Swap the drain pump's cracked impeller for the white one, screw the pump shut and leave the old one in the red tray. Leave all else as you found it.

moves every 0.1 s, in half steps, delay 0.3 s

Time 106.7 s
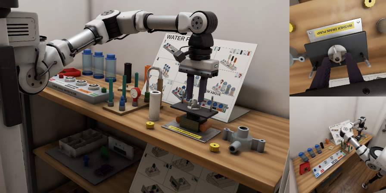C518 R544562452500600499424501565030e470511506

R548488461
R562496449500500500508
R572500439
R576502435499500498506
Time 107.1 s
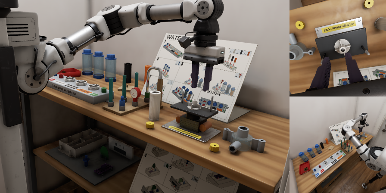C518 R549553449500600500424500565030e476508499

R578502434
R571508441
R557520452502500499500
R540538467502500499503
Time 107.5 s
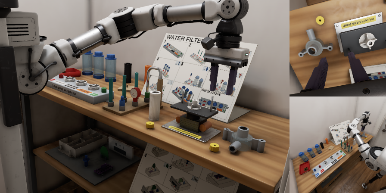C518 R563553436499600499424500565041e489510482

R526552481
R514556492
R506544495
R500526497
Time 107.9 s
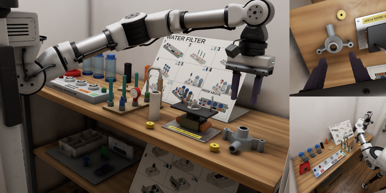C518 R573557428499600500424500565044e495514472

R500510500
hold
hold
R500510500
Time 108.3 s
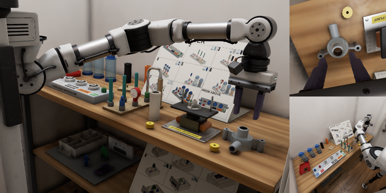C518 R574566426500600500424500565044e497518472

R500522500
R501538502
R501546502
R501544502
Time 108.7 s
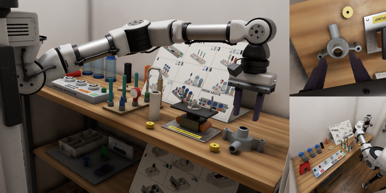C518 R574568426500600500424500565044e497519473

R500536500
R500528500
R500522500
R500512500
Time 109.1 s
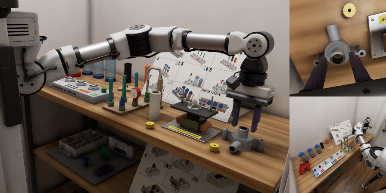C518 R575576427500600500424500565044e497522474

hold
hold
R500500500500500500474
R500502500
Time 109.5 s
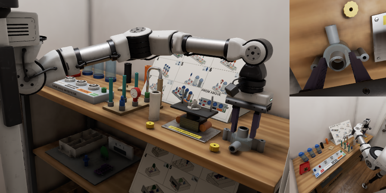C518 R575580426500600500424500565044e498524475

hold
hold
hold
hold
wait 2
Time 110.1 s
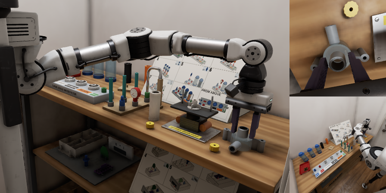C518 R575580426500600500424500565030e498524475

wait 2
R500486500
R500468500
R500438500
R500414500
R499394498
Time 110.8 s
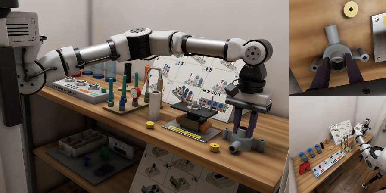C518 R575578427500600500424500565029e497523475

R500388500
R497388502
R492396506
R481420514
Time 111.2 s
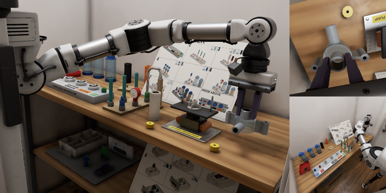C518 R575560427500600500424500565029e496514470

R469448526
R450474543
R432490556
R418500567
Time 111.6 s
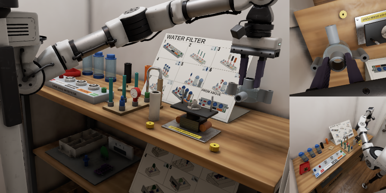C518 R572541428500600500424500565029e493507469

R412502573
R416502571
R424504562e435500576
R445508544e456512555
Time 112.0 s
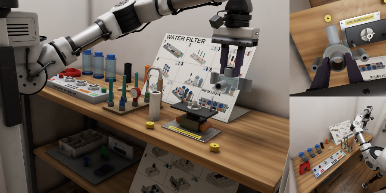C518 R558539440501600500424500565029e481503489

R468510527e478518537
R486508511
hold
hold
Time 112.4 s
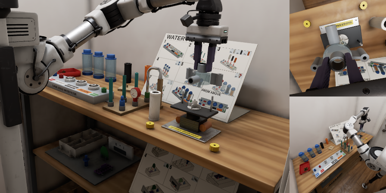C518 R545540451500600500424500565029e471504501

hold
R501512502
R501524502
R502532503
R501534502500502500500
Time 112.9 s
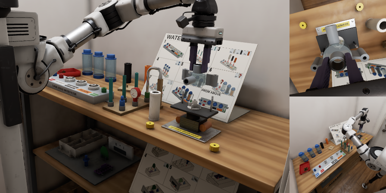C518 R544541452500600500424500565029e470504502

R500528503
R500522500
R500520500
R500524500
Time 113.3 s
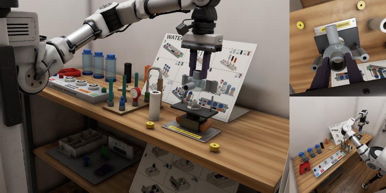C518 R544548453500600500425500566029e471507504

R500530500
R500534500
R500536500
R501536502
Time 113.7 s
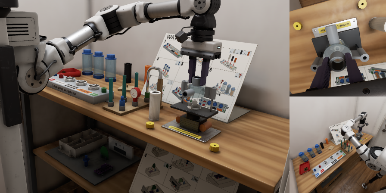C518 R544552453500600500425500566029e471509505

R500530500
R500522500
R500512500
hold
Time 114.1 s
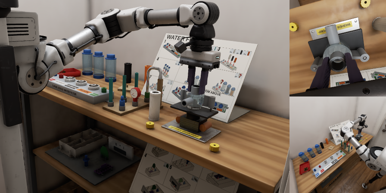C518 R544559453500600500425500566029e471512506

hold
R500504500500500500514
hold
hold
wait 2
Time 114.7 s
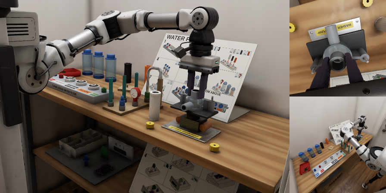C518 R544561453500600500425500566029e471513506

hold
R500492500
R500480500
R500466500
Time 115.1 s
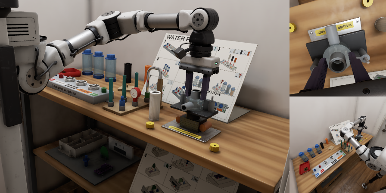C518 R544562453500600500425500566043e471513507

R500454497
R504454482
R511466464
R517482440500498500497
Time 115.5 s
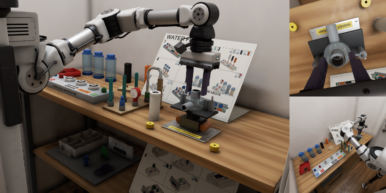C518 R544557453500600500425500566043e471511506

R523492418
R528498404
R528500401
R527508412e549510438
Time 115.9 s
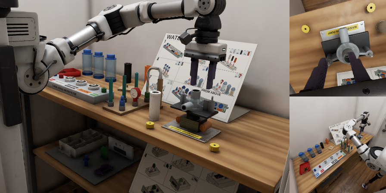C518 R546551444500600500424500565043e474508500

R520522427
R516546448500498500500
R511568464
R507584480
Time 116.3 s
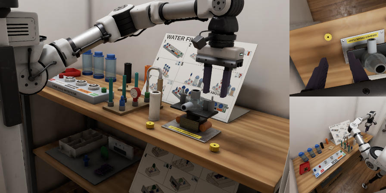C518 R552553423500600500424500565040e487509485

R503590490
R500578497
R498554501
R498530501
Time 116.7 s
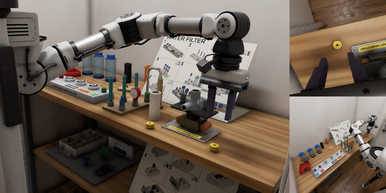C518 R554569418500600500424500564040e491515483

R500510500
hold
hold
R500500500
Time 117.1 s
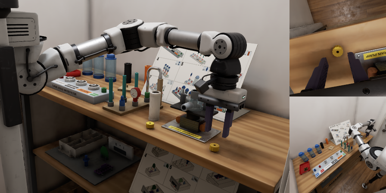C518 R553576418500600500424500565040e491518485

R500508500
R500520500
R500534500
R500546500
R500546500
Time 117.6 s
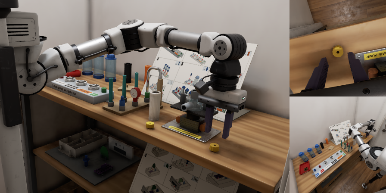C518 R553577418500600500424500565040e491519485

R500536500
R500522500
R500510500
hold
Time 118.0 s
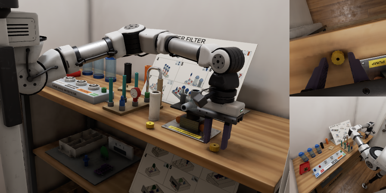C518 R553586418500600500424500564040e492522485

hold
R500500500500500500474
hold
hold
hold
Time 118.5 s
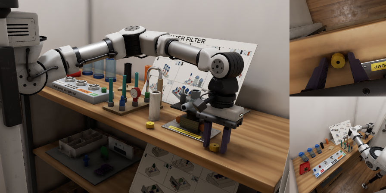C518 R553588418500600500424500565040e493524486

hold
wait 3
R500490500
R500476500
R500450500
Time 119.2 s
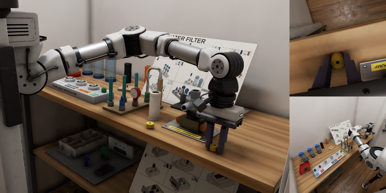C518 R553588418500600500424500565025e493524486

R500428500
R500410500
R500400500
R498398504500494500500
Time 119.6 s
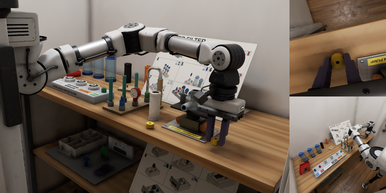C518 R553579418500600500424500565025e492519485

R500402510500488500500
R501418524500472500500
R502438536500456500500e483476508
R504464552500436500500e488502524
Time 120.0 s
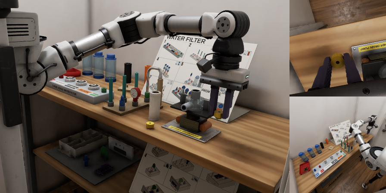C518 R553558419500600500421500561025e489510482

R505482564500424500500e486506531
R504496569500418500500
R504498569500416500500
R503500568501418502500
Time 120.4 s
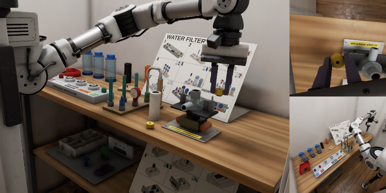C518 R554549427500600500405500531025e486507484

R504502562501424502500
R504504545500442500500
R502508529500464500500
R501506514500484500500
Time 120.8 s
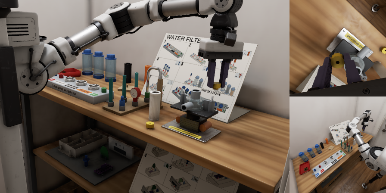C518 R555549441500600500403500474025e481506491

hold
hold
hold
hold
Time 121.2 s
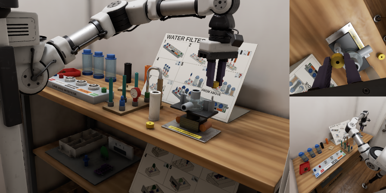C518 R555550446500600500412500453025e479505493

R500506500500490500500
R500514500500482500500
R500522500500474500500
R500526500500472500500
R500524500500480500500
R500522500500490500500
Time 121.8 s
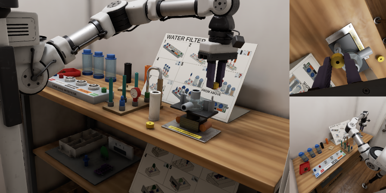C518 R555552446500600500416500446025e478505494

R500520500
R500518500
R500518500
R500516500500504500500
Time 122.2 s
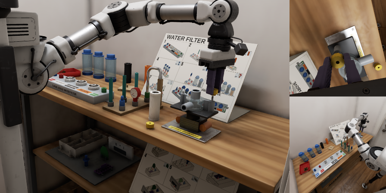C518 R555557446500600500423500436025e478506494

R500508500500528500500
R500504500500556500500
R500504500500586500500
R500504500500606500500
